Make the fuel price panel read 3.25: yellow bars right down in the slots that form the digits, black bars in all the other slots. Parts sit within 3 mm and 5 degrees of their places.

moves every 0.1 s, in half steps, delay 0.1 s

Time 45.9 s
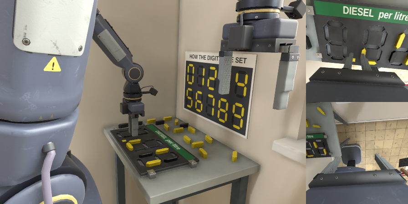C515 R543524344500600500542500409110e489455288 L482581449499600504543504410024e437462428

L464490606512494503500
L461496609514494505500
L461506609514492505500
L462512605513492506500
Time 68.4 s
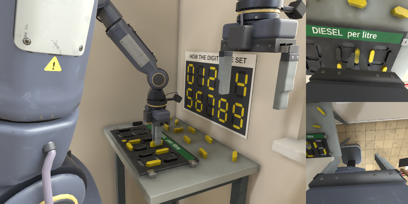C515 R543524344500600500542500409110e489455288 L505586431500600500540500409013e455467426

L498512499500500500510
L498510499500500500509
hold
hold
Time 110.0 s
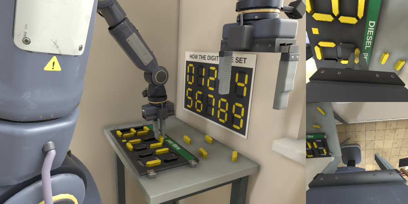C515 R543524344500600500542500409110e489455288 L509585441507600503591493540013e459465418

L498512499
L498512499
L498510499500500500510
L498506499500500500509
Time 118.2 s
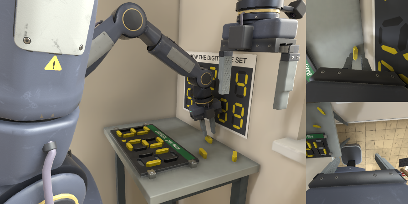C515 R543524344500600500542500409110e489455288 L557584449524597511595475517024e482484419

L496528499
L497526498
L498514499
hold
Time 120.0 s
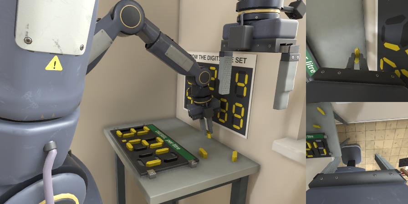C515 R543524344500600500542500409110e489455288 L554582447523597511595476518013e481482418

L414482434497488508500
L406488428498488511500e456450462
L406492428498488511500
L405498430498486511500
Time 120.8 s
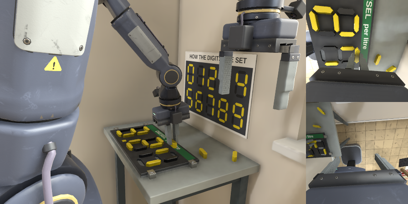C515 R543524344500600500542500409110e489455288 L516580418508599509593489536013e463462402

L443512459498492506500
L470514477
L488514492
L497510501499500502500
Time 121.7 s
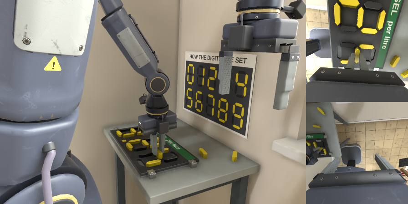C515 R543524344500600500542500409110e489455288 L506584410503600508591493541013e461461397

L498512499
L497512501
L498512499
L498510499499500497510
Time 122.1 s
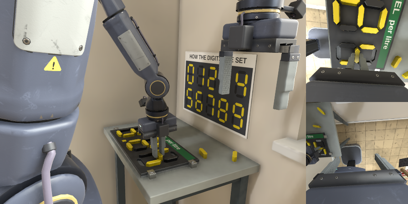C515 R543524344500600500542500409110e489455288 L506586410504600509591493541013e463462396

L498506499499500497509
L497500501500500500500
hold
hold
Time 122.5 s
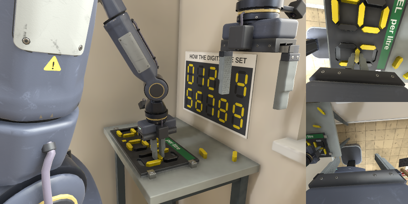C515 R543524344500600500542500409110e489455288 L506588410505600509591492541020e464462396

hold
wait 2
L500484500
L504468501500502500500
L524468507497506501500
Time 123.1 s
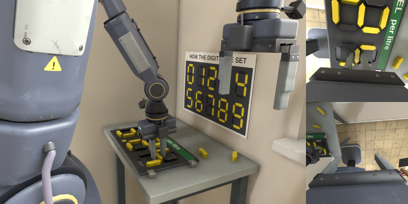C515 R543524344500600500542500409110e489455288 L506587410504600509591492541022e463462396

L551478513496508502500
L583486523495512504500
L603490527495518504500
L612496531493520503500
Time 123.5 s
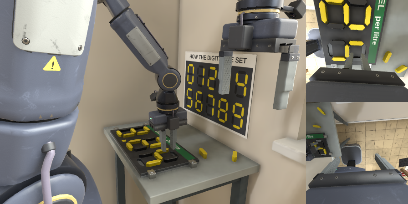C515 R543524344500600500542500409110e489455288 L517582413503600506593495535022e465463400

L608506530492518504500
L591514526495514504500
L570518519496512502500
L535516509
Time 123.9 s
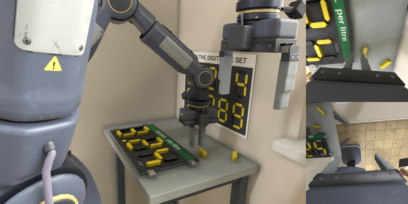C515 R543524344500600500542500409110e489455288 L540583419500600501597500523022e479476406

L511512502
L498506499
hold
hold
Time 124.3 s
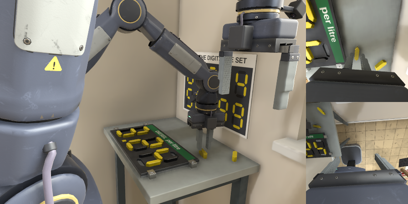C515 R543524344500600500542500409110e489455288 L545586420500600500598500520022e483480407

hold
L497510501
L497522501500500500478
L497520501
L498508499
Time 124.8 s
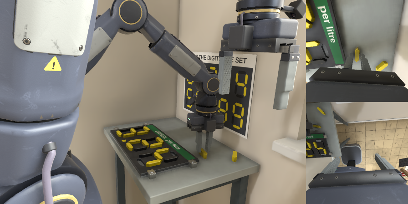C515 R543524344500600500542500409110e489455288 L545588420500600500598500520022e484481407

L498502499
hold
hold
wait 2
L497480501
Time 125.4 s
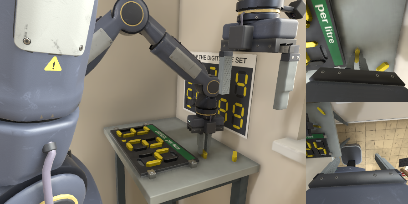C515 R543524344500600500542500409110e489455288 L545589420500600500598500520013e485482407

L493460500
L472456495500494500500
L448464491500486500500
L420478486500480500500e446450497
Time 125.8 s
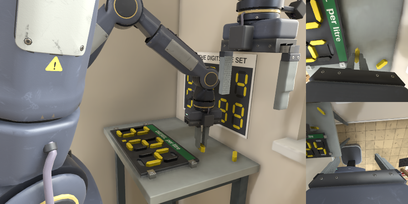C515 R543524344500600500542500409110e489455288 L539582419500600500597500525013e478475406

L400492483500476500500
L410504487500478500500
L435510489500484500500
L463512494
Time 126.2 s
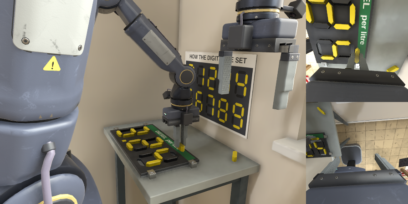C515 R543524344500600500542500409110e489455288 L521582416501600500592499539013e468466405

L487512498
L497508501
hold
hold
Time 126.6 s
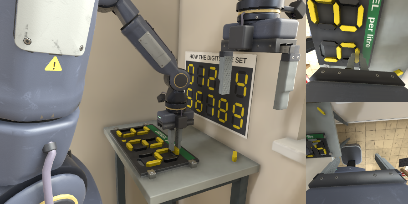C515 R543524344500600500542500409110e489455288 L520584416500600500592500540013e468466405

hold
L498504499
L498508499
L498512499
L498512499
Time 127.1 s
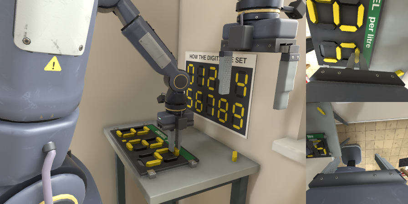C515 R543524344500600500542500409110e489455288 L520585416500600500592500540013e470467405

L498512499
L497510501500500500510
L497506501
L498502499
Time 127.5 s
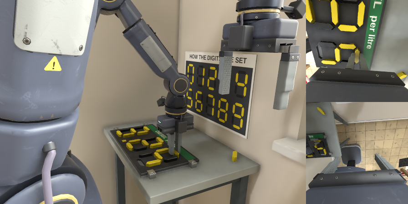C515 R543524344500600500542500409110e489455288 L519588416500600500592500540013e471468405

hold
hold
hold
L500484500
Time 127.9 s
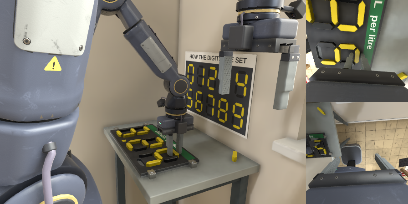C515 R543524344500600500542500409110e489455288 L520588416500600500592500540023e471468405

L503470499
L524468500501512498500
L552474499504524498500
L580480499506538499500
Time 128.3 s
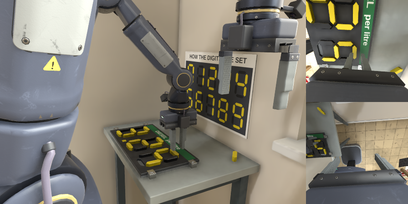C515 R543524344500600500542500409110e489455288 L523583416501600501594499534023e469467405

L602484497507548497500
L609492497506552495500
L609498497507552493500
L609504497506552492500
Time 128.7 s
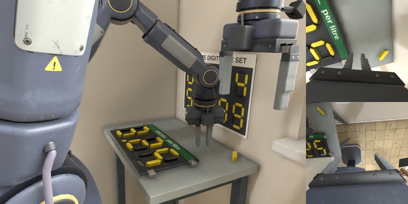C515 R543524344500600500542500409110e489455288 L549580415505600505600495494023e481477404

L606510497506550492500
L589514498505542493500
L566514499502532494500
L534512499501518496500
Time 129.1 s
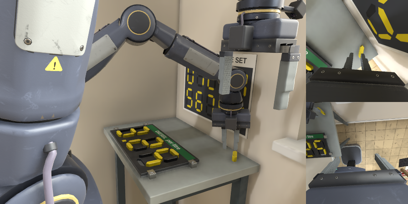C515 R543524344500600500542500409110e489455288 L568583415511599505593492463023e491490406

L510512500
hold
hold
hold
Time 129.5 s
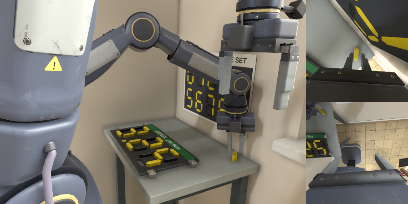C515 R543524344500600500542500409110e489455287 L570585415512599505591491460023e493492406

hold
hold
L497500501
L496498502
hold
L497498501
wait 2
L498510499
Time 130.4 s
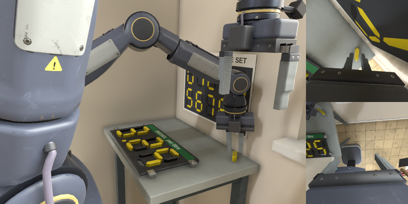C515 R543524344500600500542500409110e489455288 L570585415512599505591491460023e492492406

L497518501
L497518501
L497512501
hold
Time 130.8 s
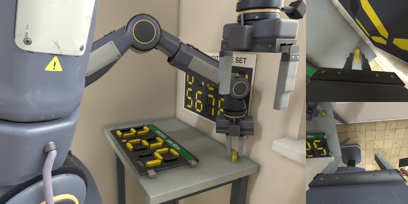C515 R543524344500600500542500409110e489455288 L570588415512599505591491460023e493493406

hold
L500498500500500500477
hold
L497500501
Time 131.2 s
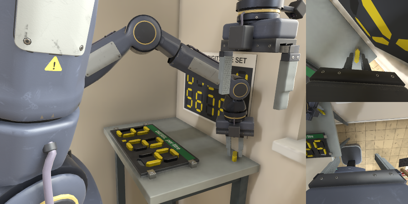C515 R543524344500600500542500409110e489455288 L570589415512599505591491460023e494494406

hold
hold
hold
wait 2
L498480499
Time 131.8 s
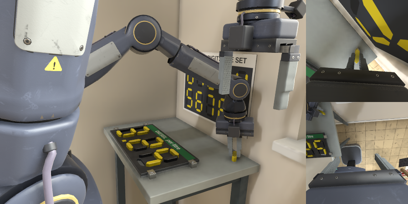C515 R543524344500600500542500409110e489455288 L570589415512599505591491460013e494494406

L494460498
L471456497500492500500
L442466492502484501500
L413476486501474503500
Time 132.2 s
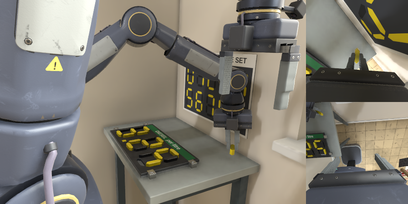C515 R543524344500600500542500409110e489455288 L566582415512599506593491464013e490489406

L389482485501466503500
L383488483499466504500
L379492482501464506500
L380496484501464506500
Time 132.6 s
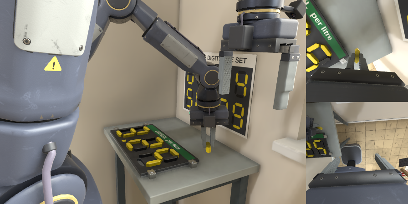C515 R543524344500600500542500409110e489455288 L543579411508599509599493487013e478474402

L380498484499464504500e441456487
L380502484499464504500e445462489
L380504484498464506500
L382508482498464506500
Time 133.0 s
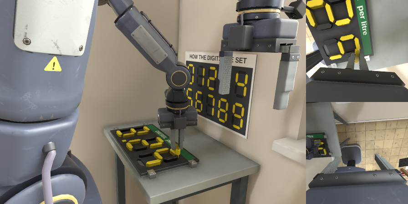C515 R543524344500600500542500409110e489455288 L514579407501600510598497518013e462461397

L385510484499464504500
L403510487499470504500
L429510490499478504500
L460514495
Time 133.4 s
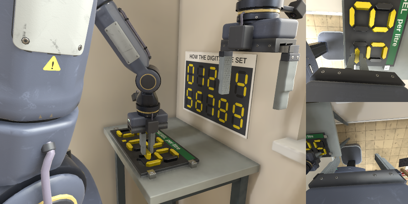C515 R543524344500600500542500409110e489455288 L495581404497600509593500538013e455458395

L487514498500496500500
L498508499
hold
hold
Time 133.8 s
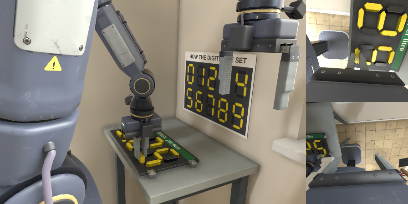C515 R543524344500600500542500409110e489455288 L492584404496600509591500541013e455458394

L497504501
L497508501
L498512499
L500512500501500498500
L500512500
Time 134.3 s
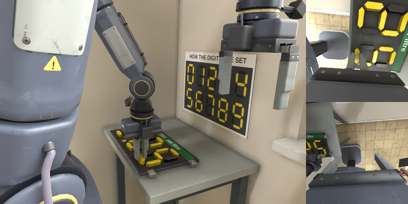C515 R543524344500600500542500409110e489455288 L492586404496600509591500541013e457458393

L497514501500502500510
L496512499500502500509
hold
hold
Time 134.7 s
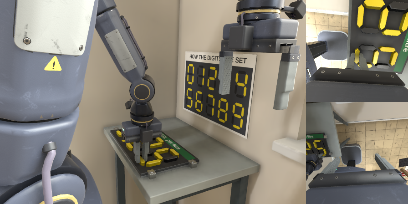C515 R543524344500600500542500409110e489455288 L492587404497600509592499540013e459459393

hold
hold
hold
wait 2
L500480500
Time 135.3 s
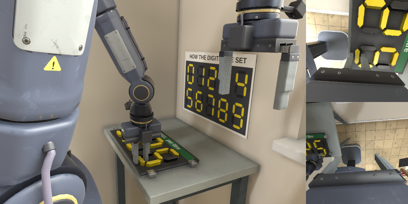C515 R543524344500600500542500409110e489455288 L492588404497600509592499540022e459459393

L499462502500498500540
L497448501500500500540
L497438498500500500540
L498418499500500500540
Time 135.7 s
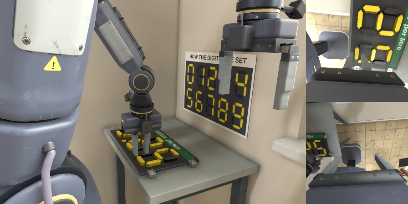C515 R543524344500600500542500409110e489455288 L492579404497600509591499540032e452456394

L497404501500500500531
L497400501
L497412501
L500432500
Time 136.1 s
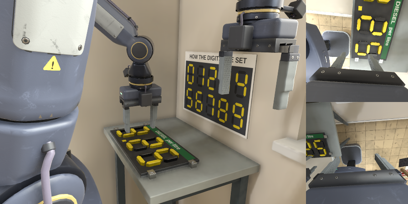C515 R543524344500600500542500409110e489455288 L492559404498600509591499541070e434452399

L498450499
L498472499
hold
hold
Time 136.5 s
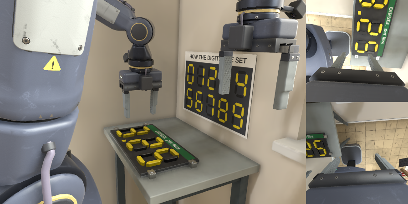C515 R543524344500600500542500409110e489455288 L492550404497600509591499541070e426452403

hold
hold
hold
hold
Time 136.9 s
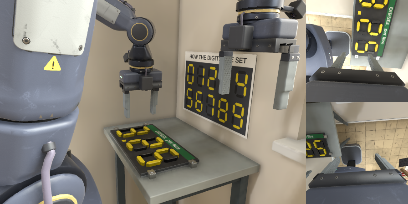C515 R543524344500600500542500409110e489455288 L492550404497600509591499541070e426452403

hold
hold
hold
hold
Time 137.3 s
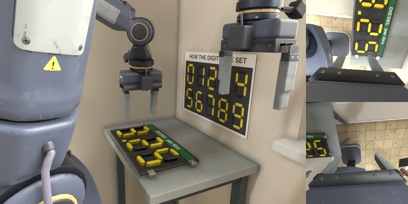C515 R543524344500600500542500409110e489455288 L492550404497600509591499541070e427452403

done
